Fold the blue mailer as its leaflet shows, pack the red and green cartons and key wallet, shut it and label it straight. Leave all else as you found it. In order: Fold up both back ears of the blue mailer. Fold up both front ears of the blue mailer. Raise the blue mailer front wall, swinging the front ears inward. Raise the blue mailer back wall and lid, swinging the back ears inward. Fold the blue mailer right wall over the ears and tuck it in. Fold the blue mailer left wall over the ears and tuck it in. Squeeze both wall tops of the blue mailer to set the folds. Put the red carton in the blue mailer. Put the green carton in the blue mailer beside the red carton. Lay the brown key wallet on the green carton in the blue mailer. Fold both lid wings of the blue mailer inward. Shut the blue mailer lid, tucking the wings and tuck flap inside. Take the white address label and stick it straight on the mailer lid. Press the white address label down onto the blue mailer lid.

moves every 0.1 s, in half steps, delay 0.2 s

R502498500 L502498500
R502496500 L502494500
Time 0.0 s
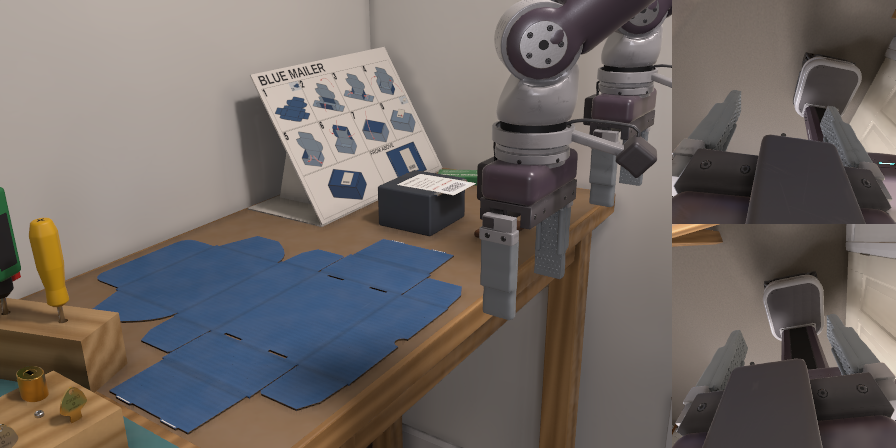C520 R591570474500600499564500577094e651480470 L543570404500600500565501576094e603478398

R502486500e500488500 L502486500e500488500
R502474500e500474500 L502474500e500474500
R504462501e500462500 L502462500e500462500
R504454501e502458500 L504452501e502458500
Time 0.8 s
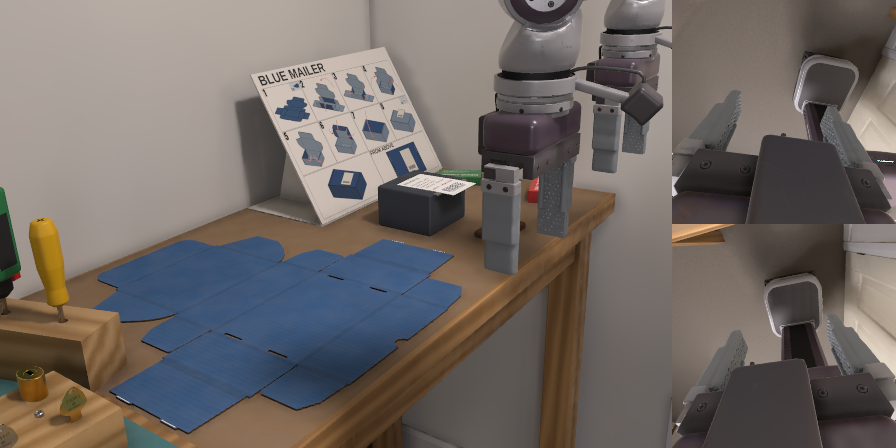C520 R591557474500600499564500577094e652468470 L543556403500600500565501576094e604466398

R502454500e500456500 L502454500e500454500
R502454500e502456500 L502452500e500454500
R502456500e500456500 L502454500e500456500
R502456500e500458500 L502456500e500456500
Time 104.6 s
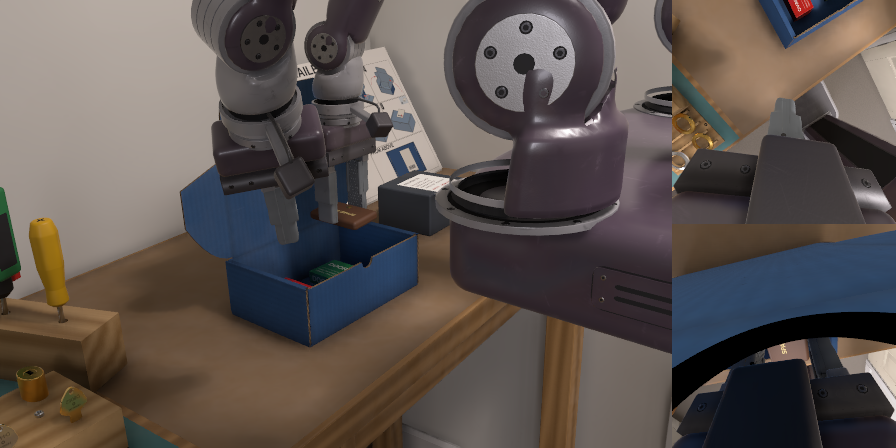C520 R500578487500600500568500574050e539466471 L486557417505591542599490510000e519447381

R502498500
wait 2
R502498500
hold
R500516502
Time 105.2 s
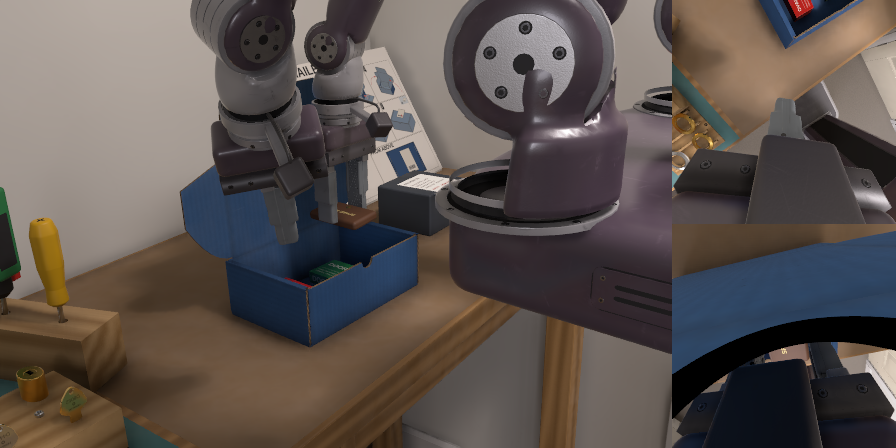C520 R500578487500600500568500574050e539466471 L486557417505591542599490510000e519447381

R499548504
R499568506
R499568506
R499556506
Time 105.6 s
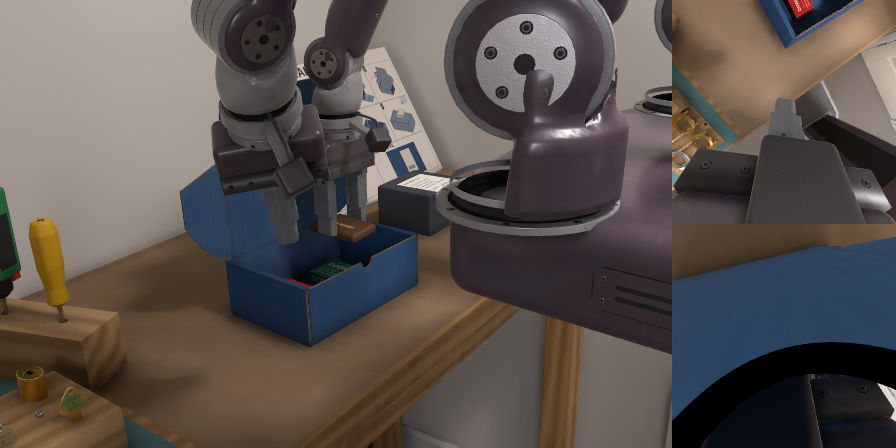C520 R500587488500600500568500574050e535473473 L486557417505591542599490510000e519447381

R501540504
R502528502
R502522500
R502514500
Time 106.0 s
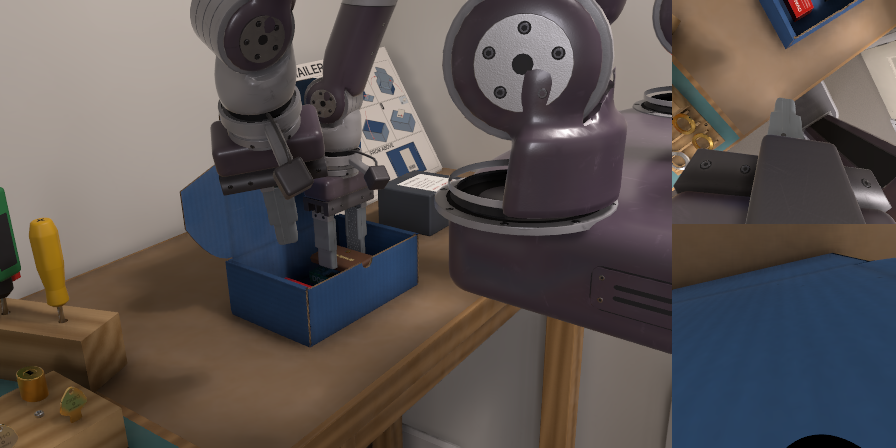C520 R499597489500600500568500574050e532481475 L486557417505591542599490510000e519446381

R502506500
hold
R502500500
hold
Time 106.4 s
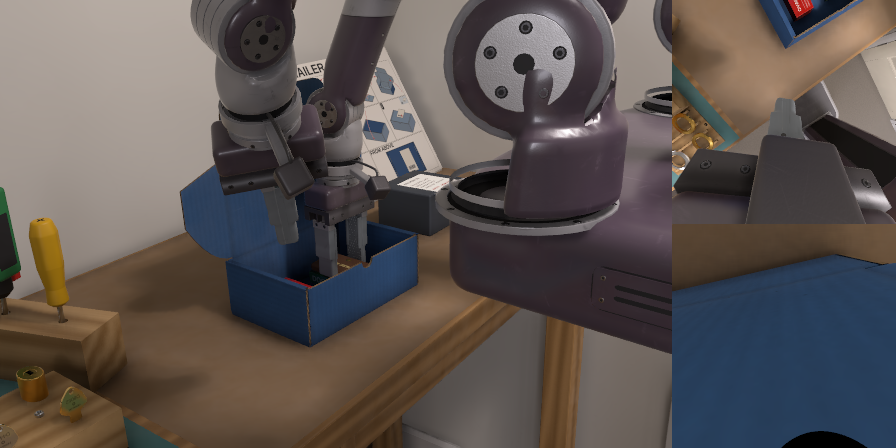C520 R499599489499600500568500574050e532482475 L486557417505591542599490510000e519446381

R502500500500500500513e502502500 L492496517499510504540e480494511
Re500504498 L473492547497528510540e457490531
R502480500e502502500 L462490570496540514540e449494546
R502442498e513454492 L457490577496544516521e472500526
R506416497e511460495 L457488577498544516500e466510546
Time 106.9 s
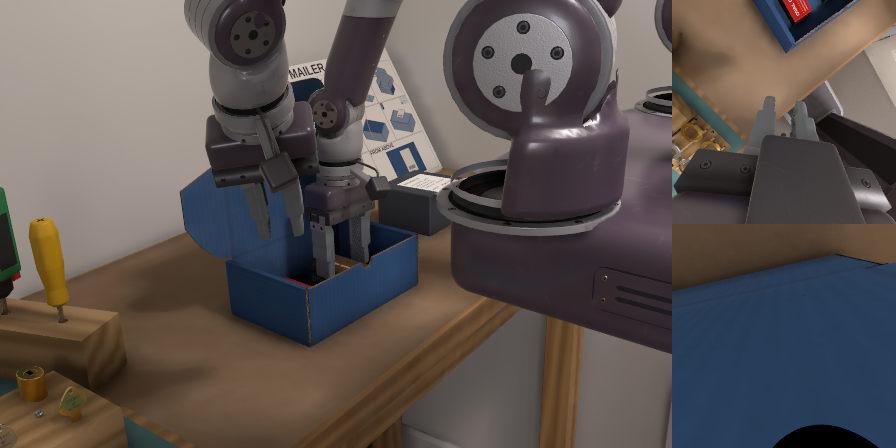C520 R499599489500600500568500574063e532482475 L482557424506592540600494497047e511445387

R509408495 L459486575498544516500
R512422500502486502497 L458488575498546516500
R521446511503458506500 L455488577498546518500
R528462518505440511500 L455488579498544518500
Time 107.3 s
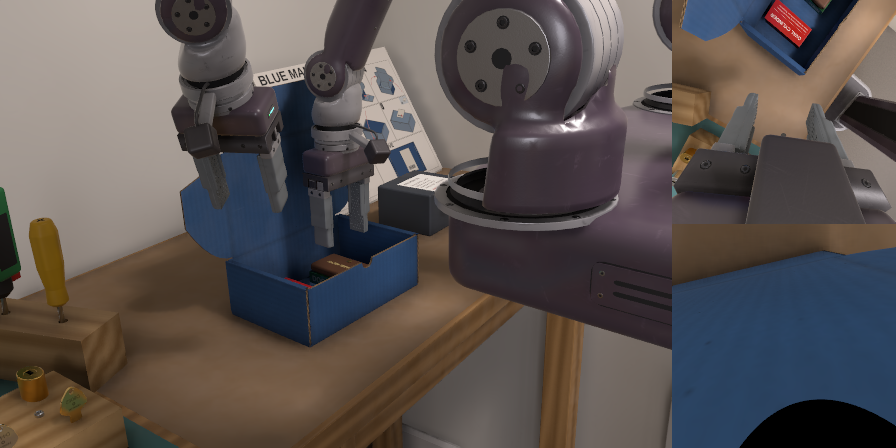C520 R500582489499600500567501574063e539468472 L473555441509594534593504464058e504448397

R530466520507434511500 L457488579498544516500
R532468520507432511500 L468488560498534512500
R532468518507432511500 L484492528499516508500
R532466516507434511500 L497496506501504504500
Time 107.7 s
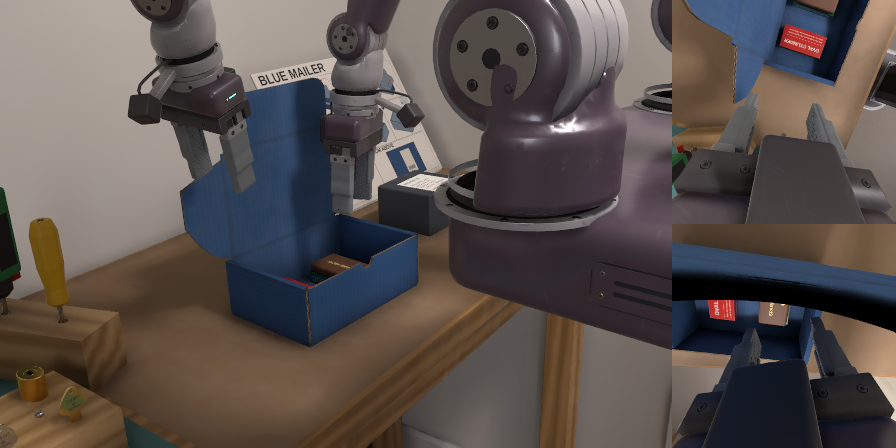C520 R505574493490600502528501596060e547459473 L463553457509596528576512436058e499453407

R530466516506434513500
R528468518506432513500
R526470518507430511500
R522472517507430511500
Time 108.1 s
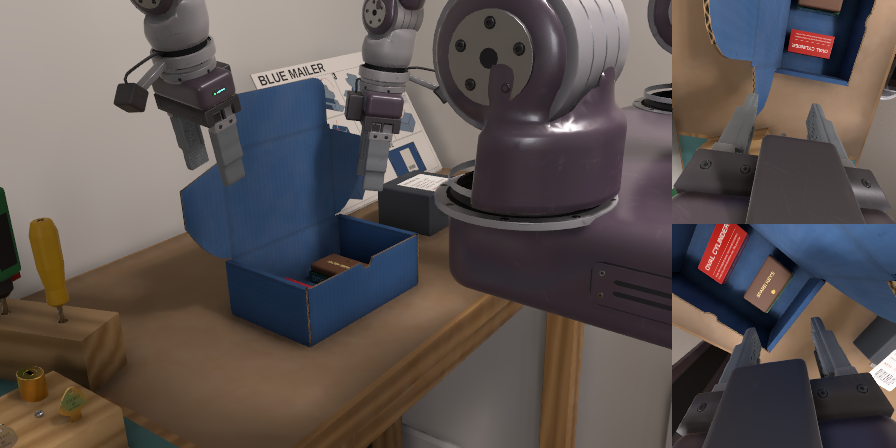C520 R512567497480598499479496598060e556453475 L462552459508596528573514433058e499453407

R518474517507432511500
R513470522505444509500
R508464531503466506500
R492458543502484502500
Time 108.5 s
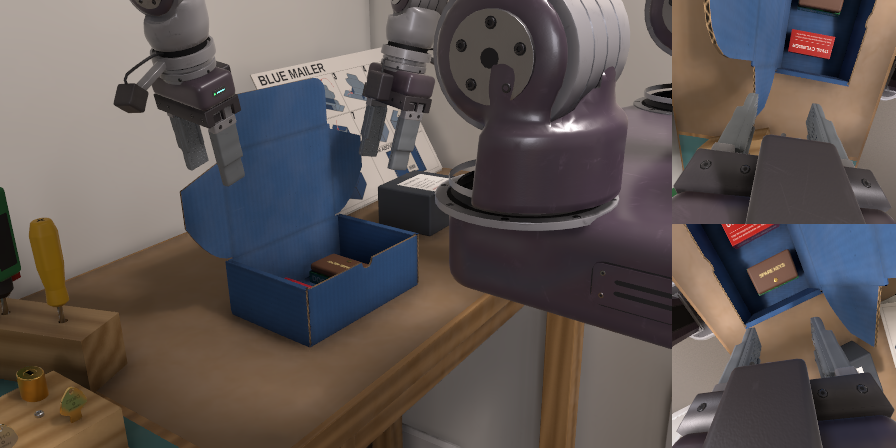C520 R516561501473596492435488575060e563451478 L462552459507596528573514433058e499453407

R472456555500494500500
R469464548
R485482524
R497494504
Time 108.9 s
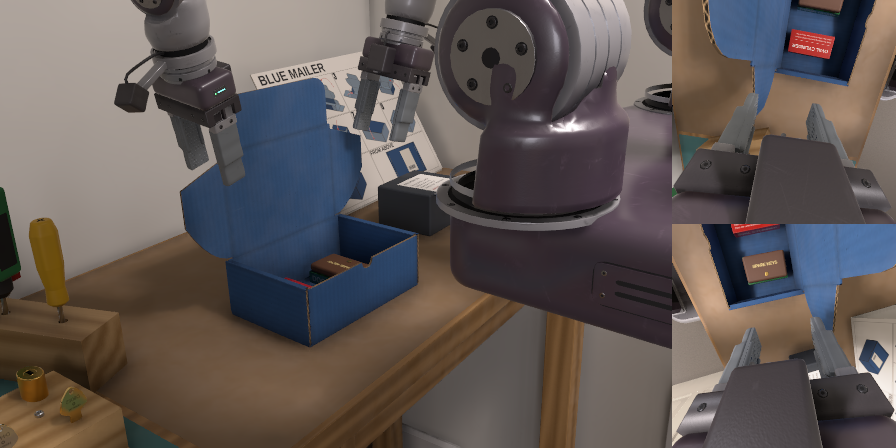C520 R512552511473596490427486567060e564451481 L462552459507596528573514433058e499453407

hold
hold
hold
R480498513 L478496513
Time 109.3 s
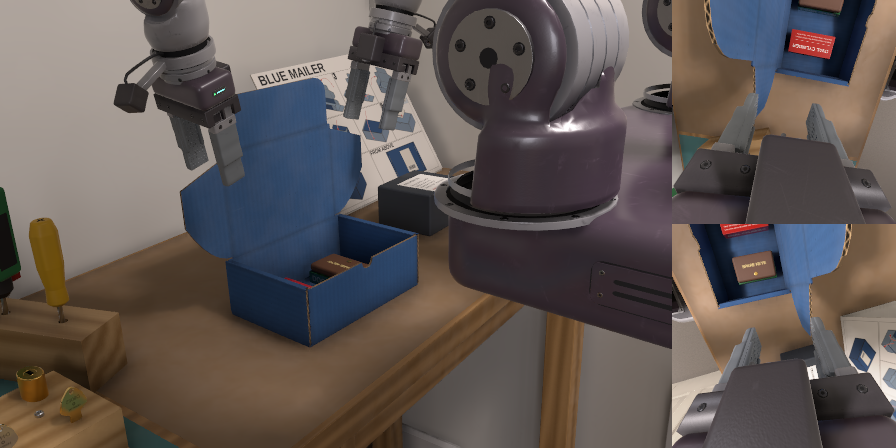C520 R511551513473596490427487567060e564451481 L462552459507596528573514433058e499453407

R462500525500498500500 L460498527500498500500
R465514521 L464512525
R480530511 L478528515
R491548505 L491548507
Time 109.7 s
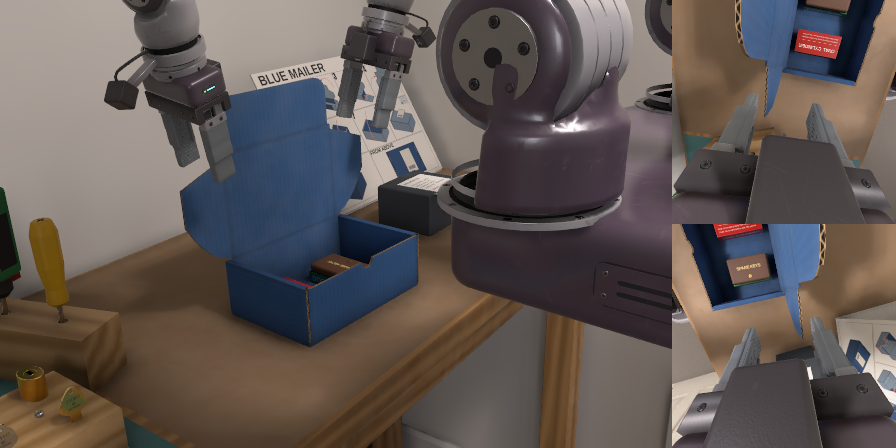C520 R506552516473596489427487567060e560456484 L457552463507596528573514433058e494457410

R498558502502500502460 L500560500502500500460
R507542495502500502460 L505542495502498500460
R512516489502500500461 L510514489500498502460
R514502488 L514500488500500502481
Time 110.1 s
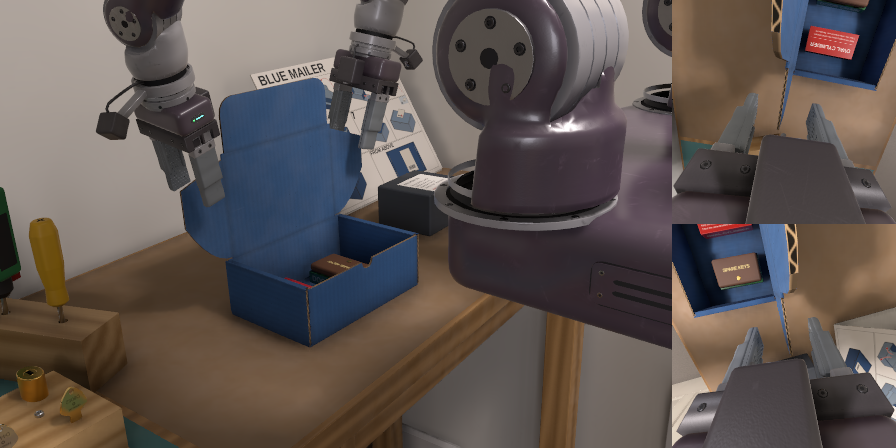C520 R504562517473596489427486567024e556462487 L454563464508596528573514433031e491463413

R512496489500504500500 L514498490500496500500
R512498489496524499500 L514498490501476496500
R512500487492546499500 L515500492499454492500
R510500483490556499500 L517498492499444490500
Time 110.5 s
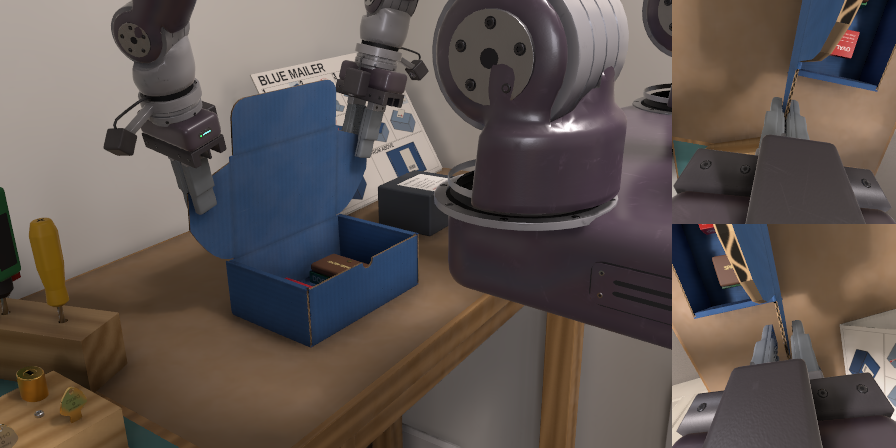C520 R506563515472596491429486569014e558460486 L456564462506596528576514437007e492462412

R509500481490560499500 L517498494499440490500
R505500480490560499500 L519498496497440490500
R503498480490558497500 L518496498497440490500
R499498480490558497500 L518496502495440491500
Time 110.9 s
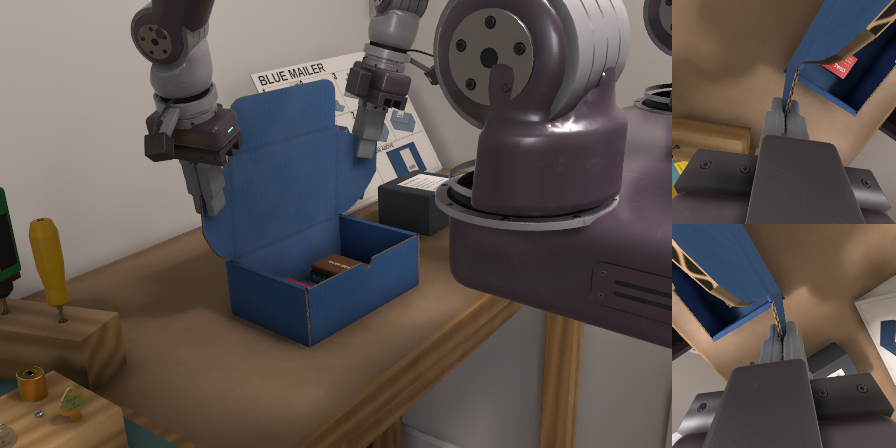C520 R508563513471595496464492593006e558457483 L460565461501595530596508473007e496459411

R496496481493558495500 L518496504495442491500
R495496479492560497500 L519496507497440494500
R493498477494560499500 L521496507499440496500
R491498477498558500500 L521496509501440496500
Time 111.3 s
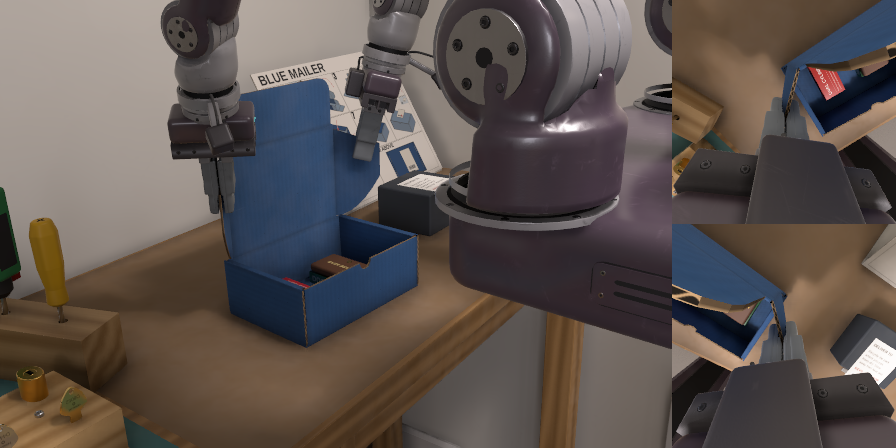C520 R508563509474597503507499600006e557454478 L463564462494597525598502517007e500456414

R489498478498558500500 L519496511501440496500
R487498478498558500500 L518496513498442498500
R485498478498560500500 L518496515498440498500
R485498480500560500500 L518498517500440498500
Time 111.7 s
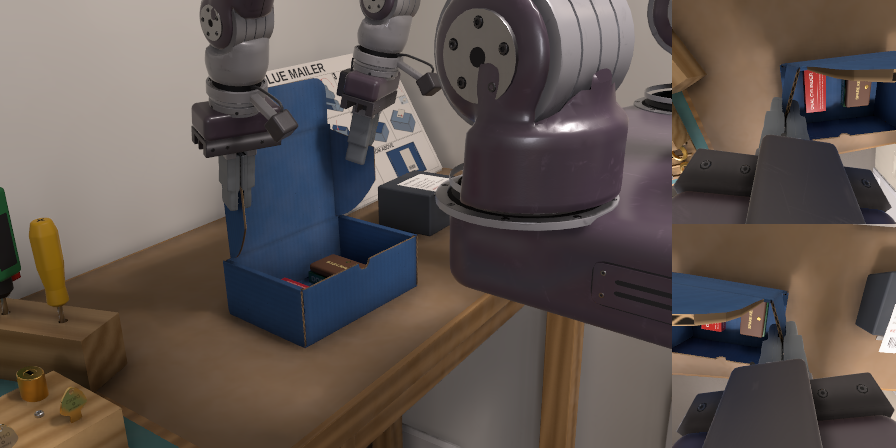C520 R506563505479597512550500586006e553453473 L467564464485597520581501558007e504455417

R484498482500554500500 L516498516500444498500
R491498489500532502500 L511498510500466500500
R497498494500512502500 L508498503502488500500
L504498499
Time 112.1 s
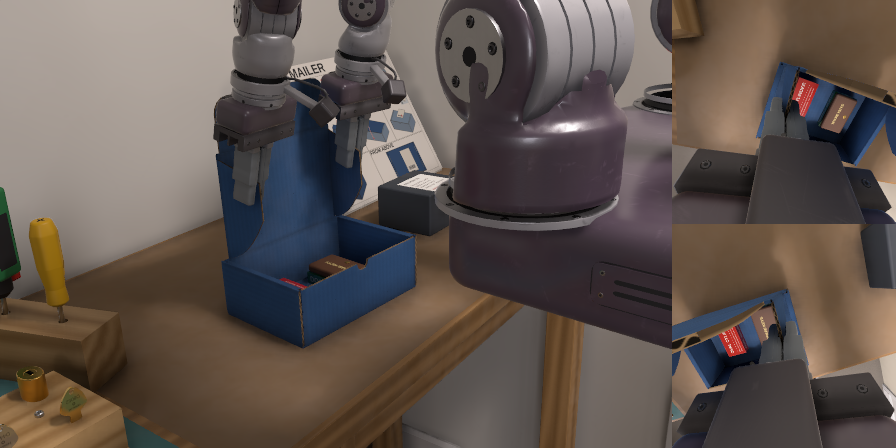C520 R502563501487597520581499559006e550455469 L470564467479597511550501586007e508456421

hold
R502498498500498500507 L502498498500500500507
L502498498500502500500
R504498499500496500521 L503498496500506500521
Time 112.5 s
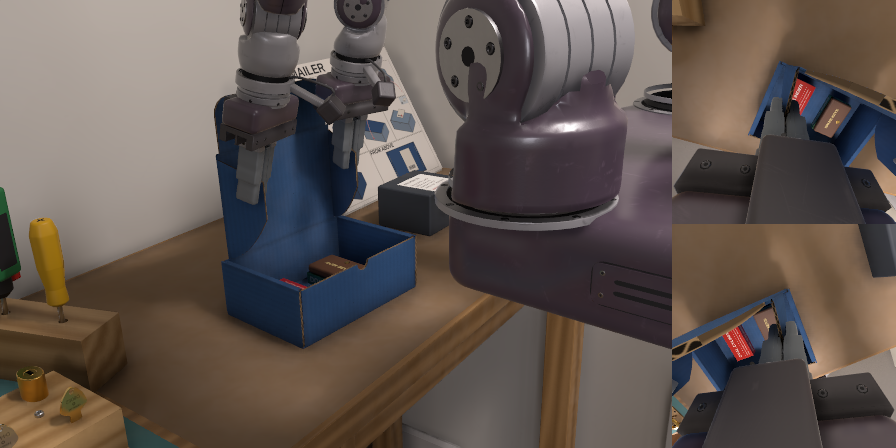C520 R502563501486597520582500557006e550455469 L470564468478597511549501587007e508456421

R508498501502484502500 L499498492500516500500
R511498506502474502522 L498498488502526500528
R515498510502466502500 L494496485502534502500
R515494512500464502520 L490494485502536502520
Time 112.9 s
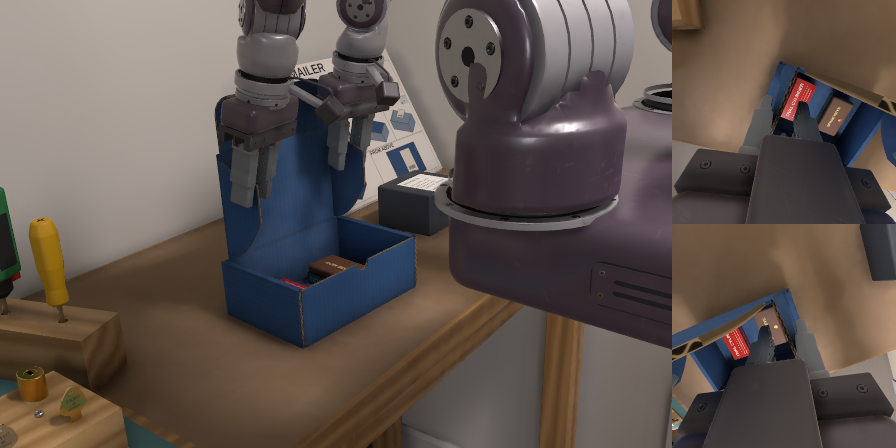C520 R503563501484597519577500564042e551454470 L470564467479597513556500583043e507455420

R511484510500472500500 L491486489502528500500
R507470505500482500500 L495472493500516500503
R506450503 L499450496500508500500
R504440501500496500460 L499438496500498498506
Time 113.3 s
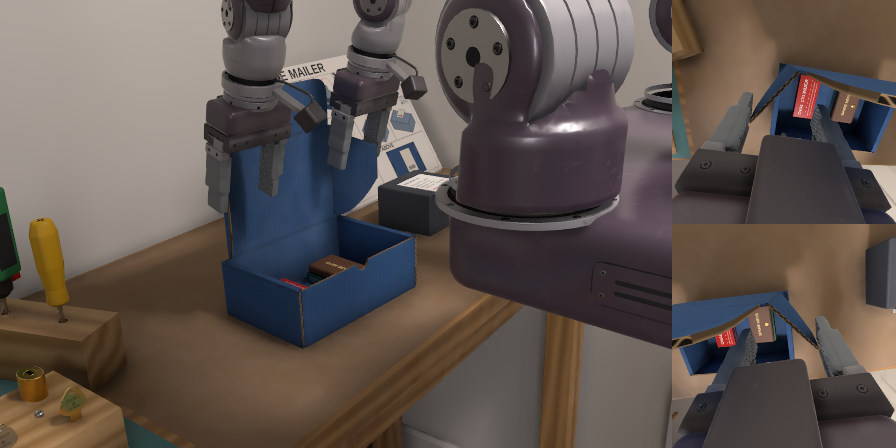C520 R505561504479597515561500580069e555451472 L468562464482597519573500568073e506453416

R507458507497488506460 L493458493502478488500
R510486515494478511460 L485486492505458476500
R511500524494474515464 L479500493508448471500
R511502526494474517500 L479500493508446471500
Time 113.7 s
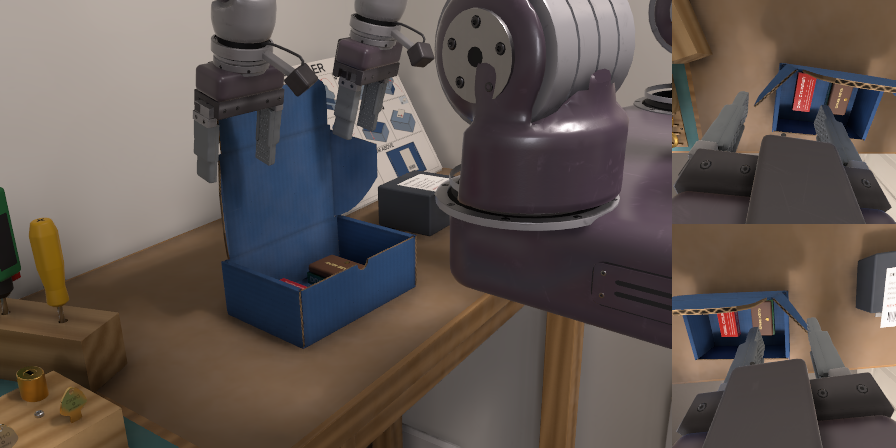C520 R507552505475596512554504584028e561447472 L467552463486597519566495575079e505449412

R513502522494472517500 L481498491508446471500
R516500516494472515500 L481496489510446471500
R514498516494472517500 L481498489510446471500
R514500518494472517500 L479498491508448473500
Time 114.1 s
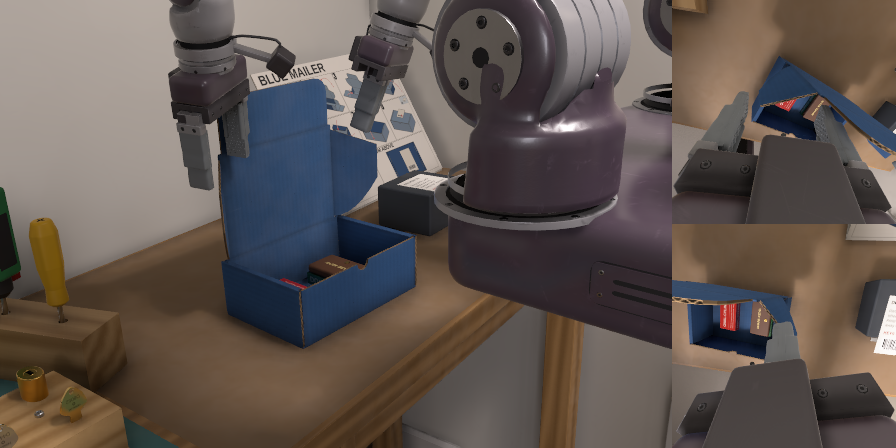C520 R509552510462592501535514593000e565449478 L462553462500597522528478593079e499451410

R513502520494472517500 L477498493508448473500
R512500518494474517500 L478498495508448471500
R512502514496474518500 L479498493508448471500
R511506510496476516500 L479496493508446471500
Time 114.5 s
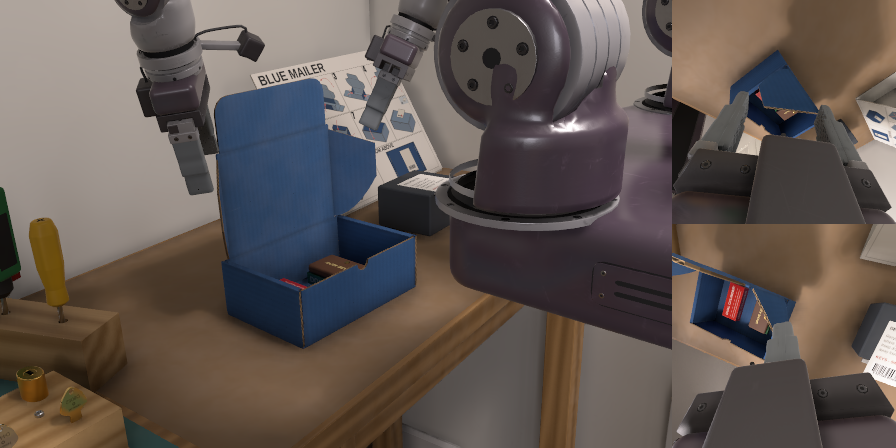C520 R511552515451586487513521597000e569453486 L457552460511594531484471594079e492454408

R509508507497484510500 L479498493510446473500
R507514505497492504500 L481502493510450473500
R504520501 L485512494509460477500
R503526496 L486522496508474483500
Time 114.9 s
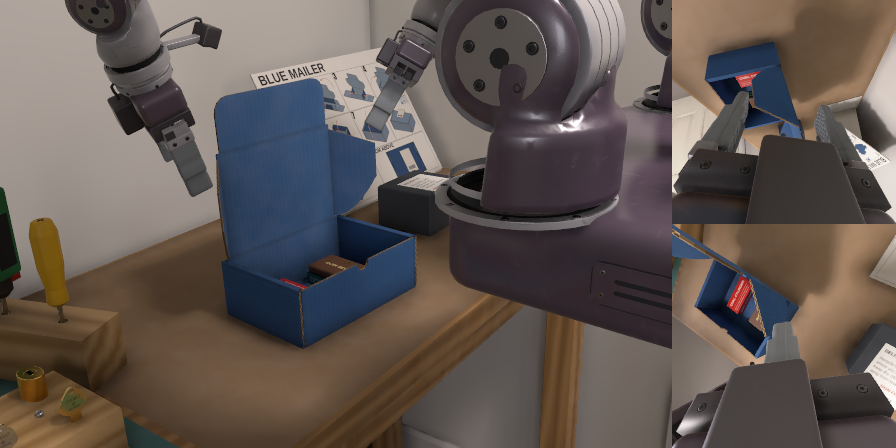C520 R513554517446581477496525597000e570458491 L452552459516589543443473577079e487457405

R503534494500500500500 L492542499512488487500
R501538490 L502556502514500490500
R502524474498502502500 L518540517509502495500
R502508456495502503500 L534516531506502497500
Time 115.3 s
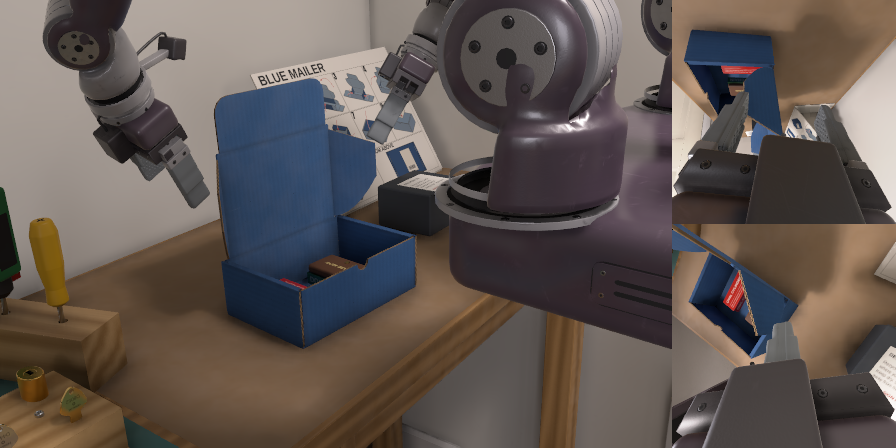C520 R513561517446581476495525597000e568462494 L450560459520583552428477565079e481464405

R497500445489506505500 L544502536505502497500
R489500446481510506500 L544502536505502495500
R478502451477510507500 L541502540505502493500
R473504458477508507500 L537502541505502491500
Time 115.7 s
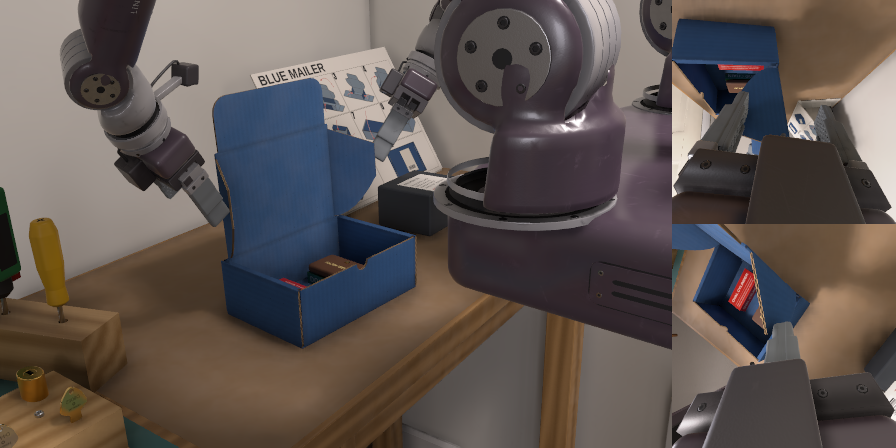C520 R512563507443578474498531595000e567462491 L457564465524580555428477565079e482466409

R481502473485506504500 L537502541505502491500
L535502537505502493470
R505500493e495498505 L528502520503504496500e504508513
R509502491e495498503 L518504502502506498460e497506508
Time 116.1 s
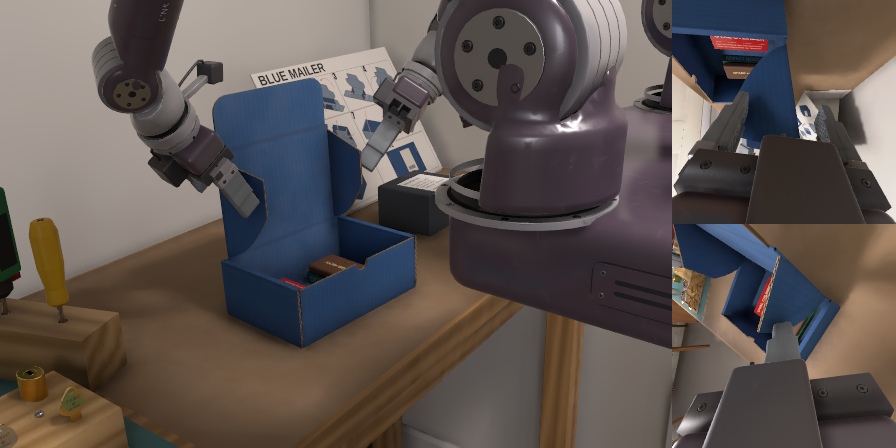C520 R508564501439572467502543590000e565464491 L465565474530576557428479566079e484468414

R510504489e502502502 L511506493500506500490
R510506489e502504502 L507508491500506500467
R509506491 L505506493500506502500
R509506493 L507504493501506504500
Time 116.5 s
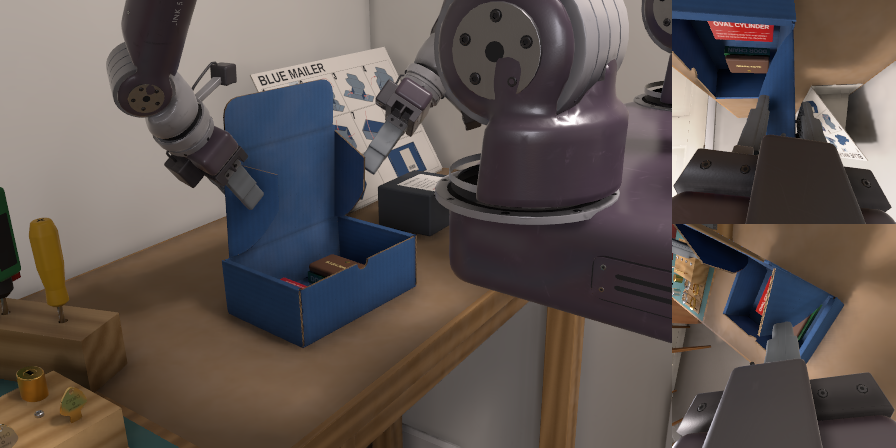C520 R509565499439572467502543590000e565464492 L468566475534575556430480569038e484469415

R516516484 L514506486510502514500
R523526477 L523510479521500525500
R525528477 L525514477523500527500
R521524481 L523514479521500527500
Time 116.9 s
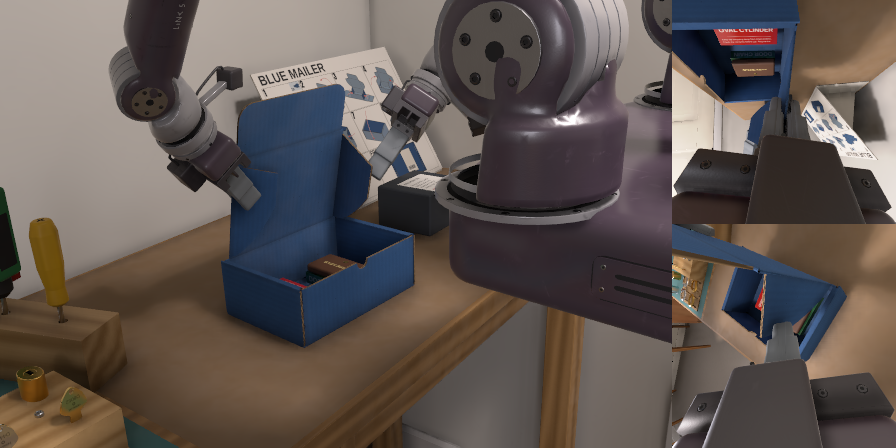C520 R512568497438572467502543590000e565465492 L470567474530574560434471570008e486467413

R516524484 L521514481519500525500
R514524486 L519516482519502523500
R512526487 L519518482519502523500
R513520494 L518518484517502521500
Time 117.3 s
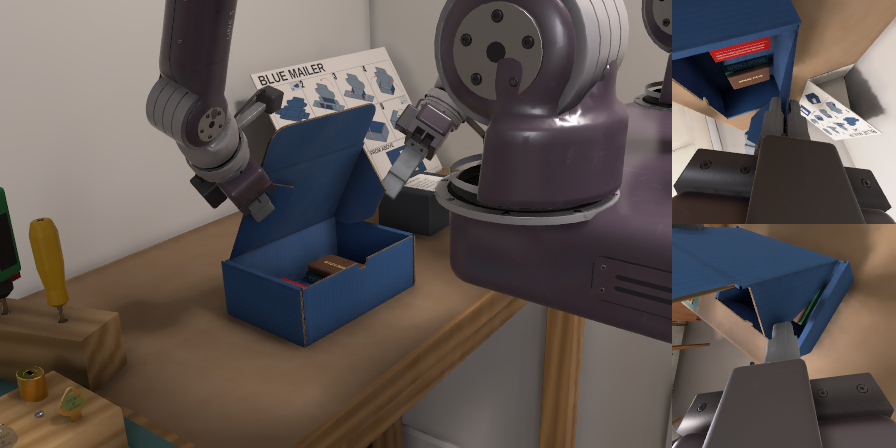C520 R516574493439572467502543590000e566469493 L474569470515567573442446562008e490469409

R524484515 L512512489510502514500
R531444537500498500500
R525428540506492499500
R512426530515482494500
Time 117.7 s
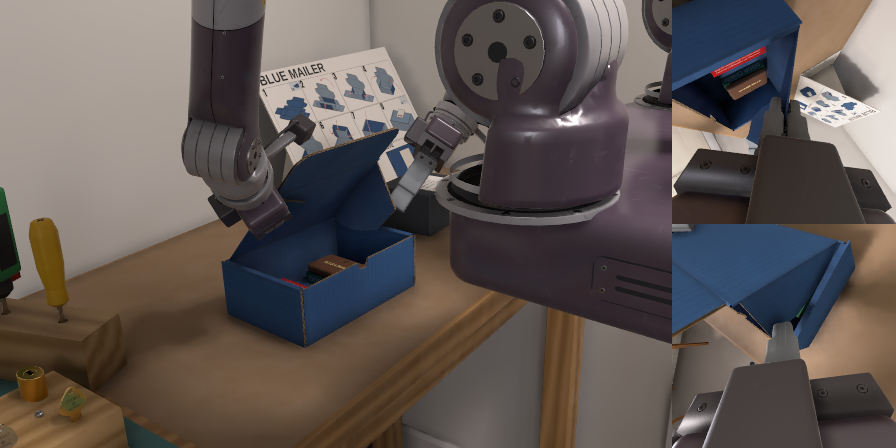C520 R520574495439572467502543590000e570467494 L476571468507559580450432555008e491472407

R497426520526468489500
R484424514534456484540
R474424513541450483540
R470426510541450483540
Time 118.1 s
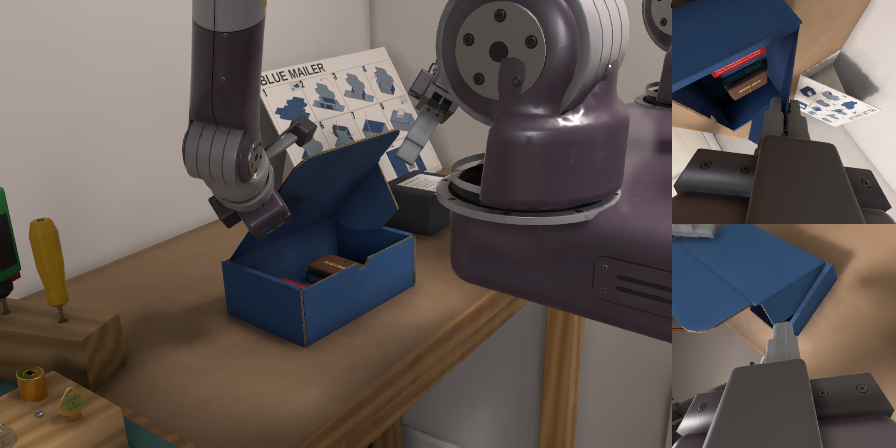C520 R522558500448579468488530595000e572453486 L476571468507560580451433555008e491472407

R468436500536454485540
R463454487532458486540
R454476469526466489516
R446492454519472491500
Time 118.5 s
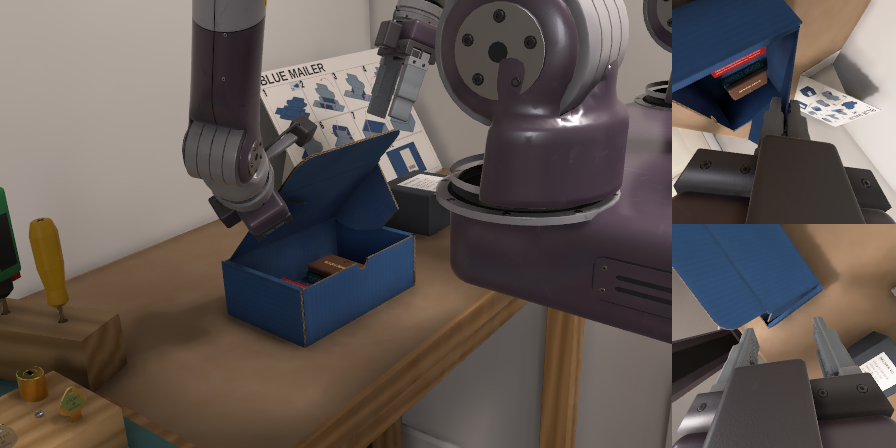C520 R515544501469593478456506590089e568446475 L476571468507560580451433555008e491472407

R435502441517474490500
R430510434518472488500
R427512429518472488500
R434512435515474490500
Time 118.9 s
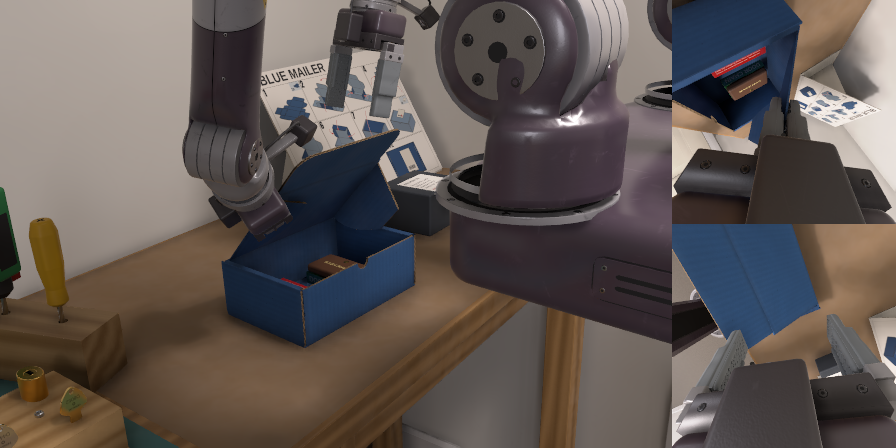C520 R502543491481597488438498578094e559447468 L476571468507560580450433555008e491472407

R459508458511484495500
hold
hold
R504498501498500502500
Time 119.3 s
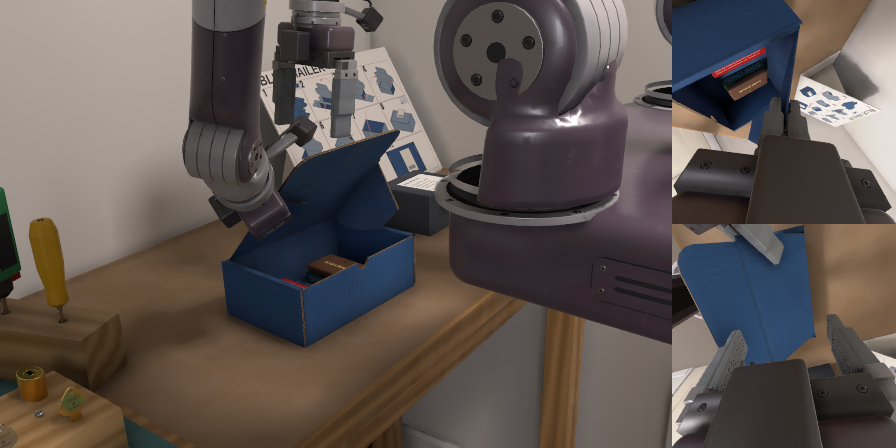C520 R491546480489599496426495567094e551451462 L476571468508560580451433555008e491472407

hold
hold
R514516486
R526534473
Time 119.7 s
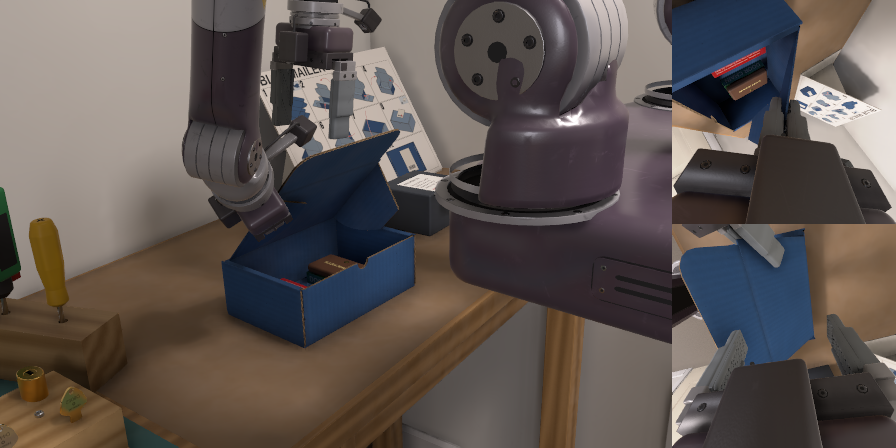C520 R491546480488599495426495567094e551451463 L476571468508560580451433555008e491472407

R528544474
R523550479
R514556488
R502560498500500500496 L502500498496500497500
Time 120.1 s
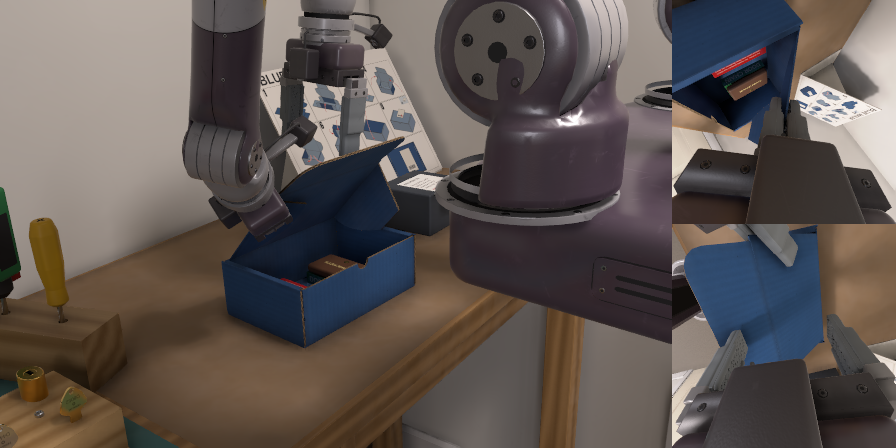C520 R495553475488599495426495567094e551452461 L476572468507559580451432555009e491472407

R490560511
R481552518502500502496 L502500498
R488534511
R502516500501500504466
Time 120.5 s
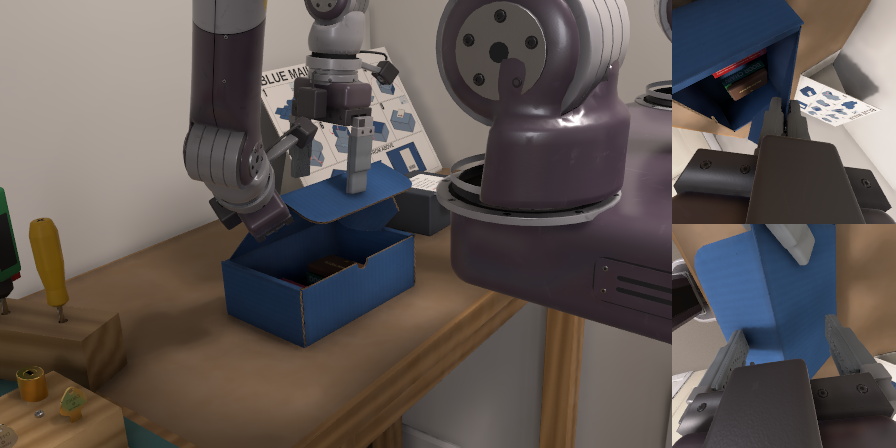C520 R495565475489599494426496568087e545459464 L476572468507559580450433555009e491472407

R509506493503500505500
R507500495 L505502497498502500518
hold
R500500498502500502497
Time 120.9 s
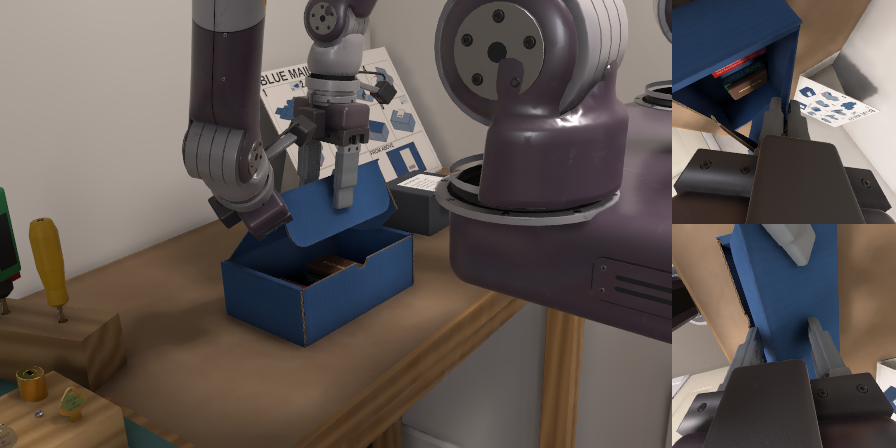C520 R495569475488599496427494568053e545459463 L476572468507559580450433555011e491472407

hold
L501496496
R502500498 L489490476
R502502498500500502500 L478482455
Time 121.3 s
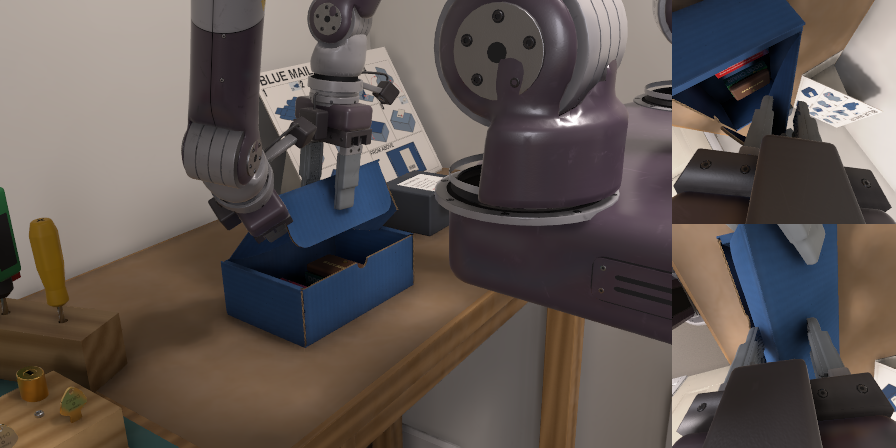C520 R495569475487599497427493568051e545459463 L476572468508560579450433556027e491472407

R507512493507500509500 L471480444
R512520487514502518500 L471482444500502502474
R512524485515502522500 L478480457492520517500
R512522489513500524500 L482478469484540532500
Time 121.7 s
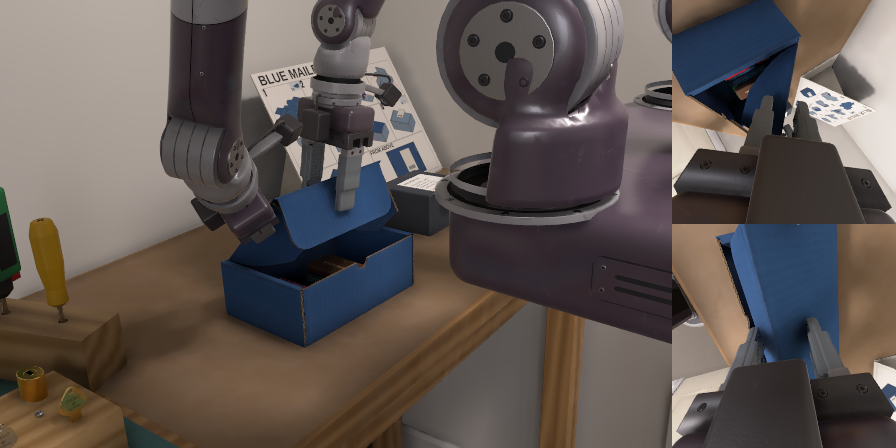C520 R496570474482598501427486567051e546458461 L471569458508560579451433556026e487469399

R511522491511500526500 L483478474480550540500
R510524489506500527500 L483478476478552543500
R510524489504500527500 L487478478478552543500
R510522489505500523506 L489480480480552542500
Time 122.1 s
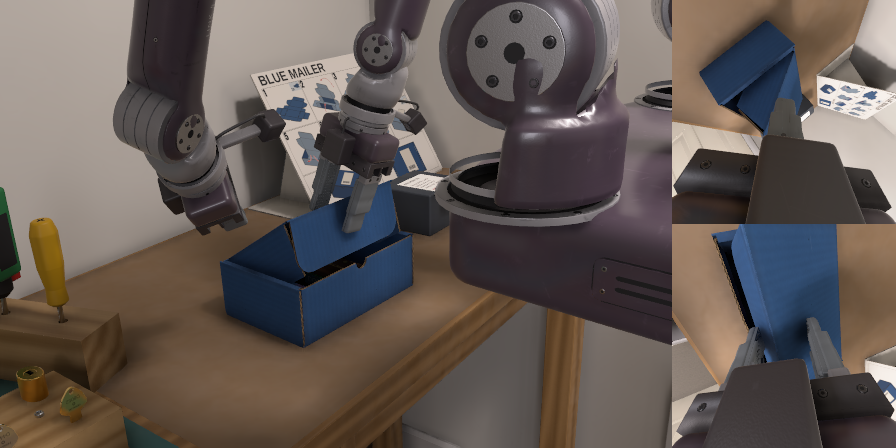C520 R498575472464593510432466565051e547460459 L466565450513571569485433573000e489461396

R516518488501500504500 L490484486480550542500
R520516485496500483520 L493486493480552542500
R523516483492500473500 L498488502491556537500
R518516486492500473506 L503490508502558531500
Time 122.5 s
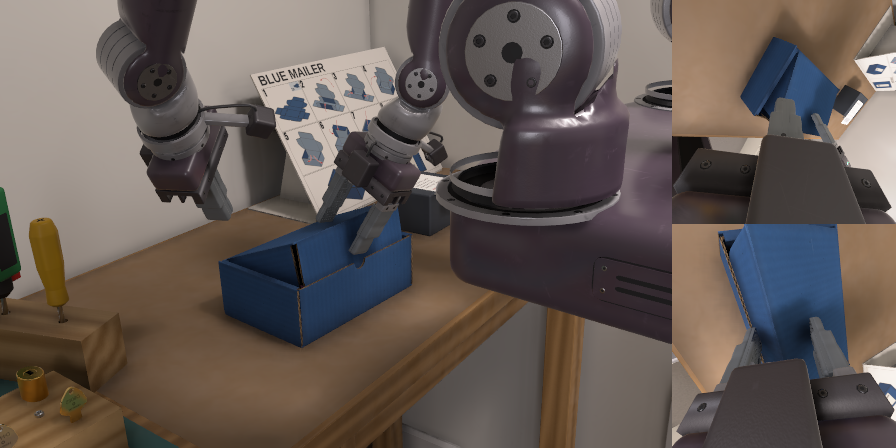C520 R500580470455589512436459565071e546463458 L464561447511585552534448578000e494455398

R518518488492500473500 L506492513506560527500
R517520490490500472500 L508494517506560527500
R515524490485500476500 L513498522506560527500
R514528490483498479500 L517498524506560527500
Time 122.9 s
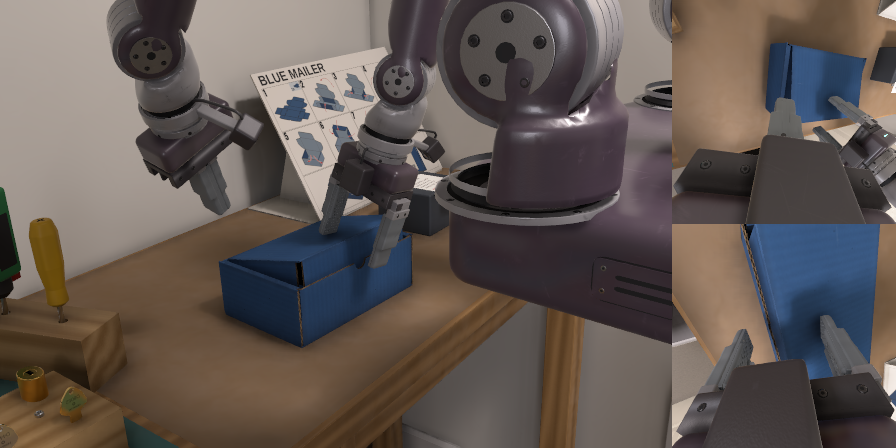C520 R503584467474596507429476567080e543465458 L464559449512587547575461553000e495456399

R509520491 L517498526506560529500
R505506497496500497500 L515500526506560529500
R505494497 L515500526506560527500
R506480499496500497460 L513500526507558525500
